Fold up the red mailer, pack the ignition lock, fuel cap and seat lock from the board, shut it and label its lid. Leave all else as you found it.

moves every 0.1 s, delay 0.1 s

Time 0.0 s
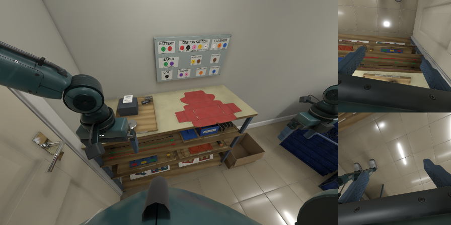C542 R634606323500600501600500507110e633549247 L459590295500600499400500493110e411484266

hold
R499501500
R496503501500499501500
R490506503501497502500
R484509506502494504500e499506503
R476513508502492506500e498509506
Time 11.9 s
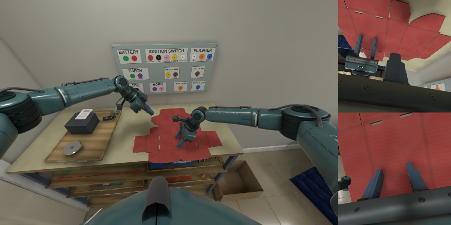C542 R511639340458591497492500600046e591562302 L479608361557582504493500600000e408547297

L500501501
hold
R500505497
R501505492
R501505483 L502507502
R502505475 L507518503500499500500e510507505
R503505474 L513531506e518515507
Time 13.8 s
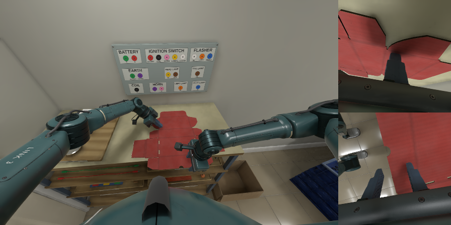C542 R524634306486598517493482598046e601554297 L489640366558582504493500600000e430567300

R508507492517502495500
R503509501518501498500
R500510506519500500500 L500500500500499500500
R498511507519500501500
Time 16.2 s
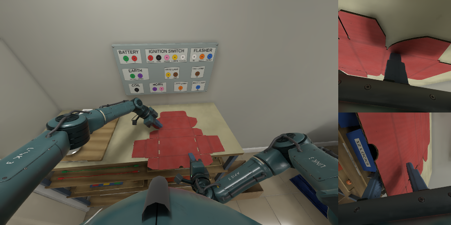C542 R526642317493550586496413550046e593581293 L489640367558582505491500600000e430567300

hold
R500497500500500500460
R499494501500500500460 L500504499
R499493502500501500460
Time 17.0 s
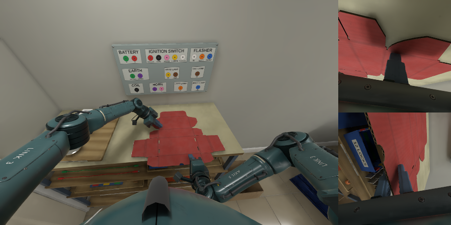C542 R526638318493549587497413549011e593579293 L489640367558581505491500600000e430567300

R501492501483500498500
R501489502481500498500
R501488503480500498500e508472508
R500487504480501498500
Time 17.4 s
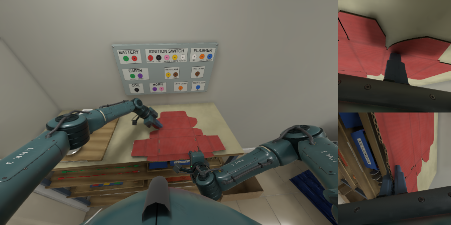C542 R526634319494564576495423564003e597573295 L489640367558581505491500600000e430567300

R500485506480501498500 L500504500
R500484509481500498500
R500482512481500498500
R499479515481501498500
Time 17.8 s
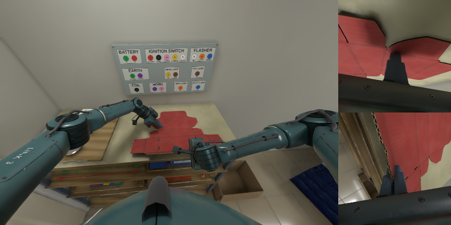C542 R526628321495582558494442581003e600560297 L489640367558581505491500600000e430567300

R499476519481501498500
R498473527483501498500
R497472535485501498500
R496475542489502498500
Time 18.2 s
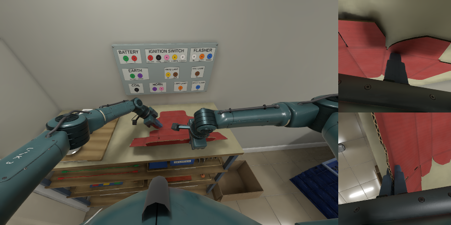C542 R525618326497595532492468594003e600550300 L489640367558582506491499600000e430567300

R496482546494502499500
R496491546498502499500
R496498543e479496511
R497504535
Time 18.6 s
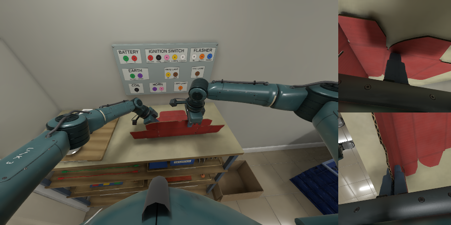C542 R524607345498599516492484598003e592546304 L489640367558582506491499600000e430567300

R498506526
R500506515
hold
hold
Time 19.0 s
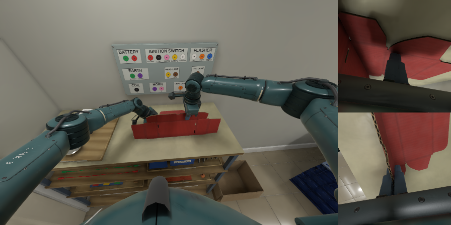C542 R523608355498599516492483598003e587545306 L489640367558582506491499600000e430567300

hold
R501504503 L493494499
R500505504 L485482500
R500506504 L476469505500501500500e478478501
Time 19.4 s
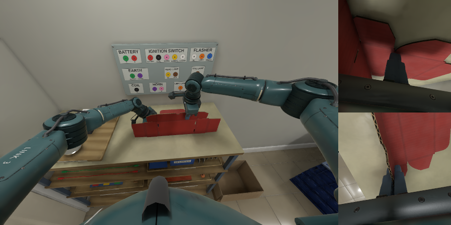C542 R523608356497599517493483598003e587545306 L488639367557582505492500600000e429567300

R501506505 L470462506
R501508512498500499500 L468461506497498500500
R500511520496500499500 L470465504495494500500
R499515524492501498500 L476473503492489499500
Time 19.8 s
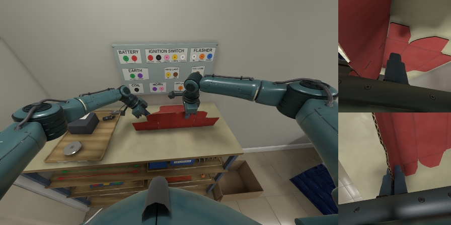C542 R522609360498599516493484598003e585546308 L474622369557582504490502599000e419558300

R500519524488500498500 L482483500490486499500
R501524521486500498500 L486489500489486499500
R501530518487500498500 L487491501489486499500
R501534514488500498500 L489493501490487499500e491490497
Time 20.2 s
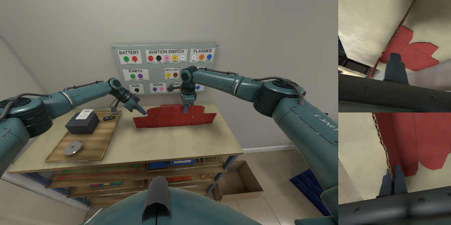C542 R522609369499600502493498600003e572548312 L467614370557582505473514595000e412552299

R502534511489500498500 L490493501491488499500
R502532506491500498500 L491493501491488499500
L491494500490487499500
R502524496 L493495501491487500500
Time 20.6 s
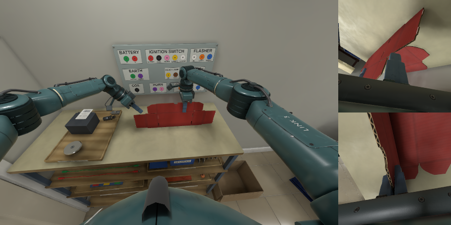C542 R522612374500599488492512599003e554551313 L462610368558582504454528584000e408549297

R503517489501500499500 L496497501493490500500
R503512484504500499500 L499500501495493499500
R504507482504500499500 L499501501495494499500
R504502482504500499500 L499500501495494500500
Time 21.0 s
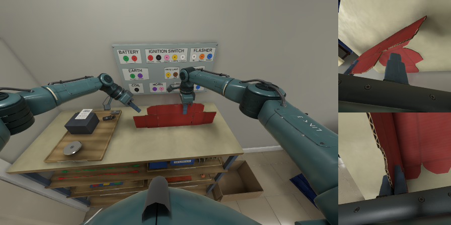C542 R521612369500600493492507599003e563550313 L460609367557582505442536573000e405547295

R504495475504500499500e534492494 L499500500494492500500
R505486463505500499500e540487491 L500500498492489499500
R504487454e540489488 L500501497491486499500
R504496451501500500500e532494489 L500502497490485499500
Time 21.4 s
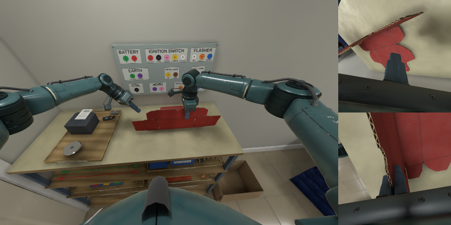C542 R523609356500600501492499600003e579547309 L460609367557582504433544560000e405546295

R504509453 L500503498489485499500e499496499
R505521457 L500502498490486499500
R505534466 L500501498490486499500
R505542477 L500502497490485499500
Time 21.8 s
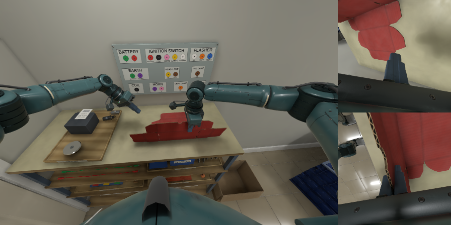C542 R525614337499600502493498600003e591547305 L460609365557582504423552536000e404545295

R505549485 L500503498489485499500
R504545492 L500504500489486500500
R502533495 L501502499490486500500
R500522497 L501502497490485499500e499495500
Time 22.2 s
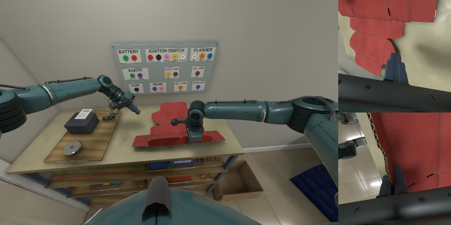C542 R526631331499600501492499600003e593555302 L460610364557582504418556510000e404544294

R500514498 L500504496492489499500
L501505497
L502506496
L502507495500500500500
